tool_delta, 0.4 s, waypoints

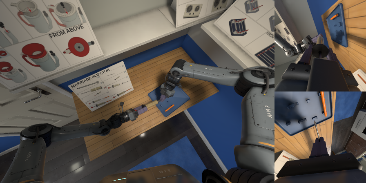R 189 715 212, -19 89 -42, 47 -29 -83, 3. L 45 687 140, 88 17 44, -34 87 35, 52. Base. Head -9 69. Camera 873, 0 93 36, 100 0 0

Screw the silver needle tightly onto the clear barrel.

R499500501494500501497 L500501502500500603491 B500500500 E500500
